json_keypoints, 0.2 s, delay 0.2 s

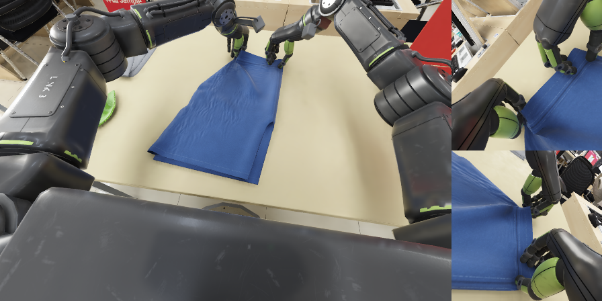R 657 -82 20, 0 0 -100, 46 89 0, 20, tips 15 29 124, 21 64 125, 4 64 125, -13 65 122, -28 67 109. L 666 49 20, 0 -1 -100, -94 34 -1, 0, tips 5 -56 116, 20 -42 120, 4 -64 128, -12 -50 121, -28 -53 109. Base. Head 9 63. Camera 85 9 428, 45 7 -89, 15 -99 0
{"right": {"points": [657.5, -82.6, 140.5, 648.0, -100.3, 20.5, 666.5, -64.4, 20.5], "thumb": [15.0, 28.7, 124.2], "index": [21.1, 63.7, 125.0], "middle": [4.3, 64.4, 125.1], "ring": [-12.7, 64.6, 121.9], "little": [-28.0, 67.4, 109.5]}, "left": {"points": [665.4, 50.4, 139.7, 656.3, 52.6, 19.7, 675.2, 45.9, 19.8], "thumb": [4.9, -56.1, 116.5], "index": [20.5, -41.6, 120.2], "middle": [3.5, -64.2, 127.8], "ring": [-12.2, -50.2, 121.4], "little": [-27.6, -52.6, 108.9]}, "base": [0.0, 0.0, 0.000], "head": [0.149, 1.101]}

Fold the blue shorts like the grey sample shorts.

{"right": {"points": [656.7, -82.3, 139.4, 647.9, -100.1, 19.3, 666.7, -63.7, 19.5], "thumb": [15.1, 28.1, 124.3], "index": [21.4, 63.1, 124.7], "middle": [3.3, 64.4, 125.1], "ring": [-12.7, 64.5, 121.9], "little": [-27.9, 67.2, 109.5]}, "left": {"points": [665.5, 50.6, 136.7, 648.2, 56.1, 16.8, 681.2, 44.2, 16.6], "thumb": [16.0, -29.0, 124.3], "index": [21.0, -64.5, 125.4], "middle": [3.8, -62.5, 125.1], "ring": [-12.2, -61.9, 121.3], "little": [-28.0, -64.1, 109.3]}}
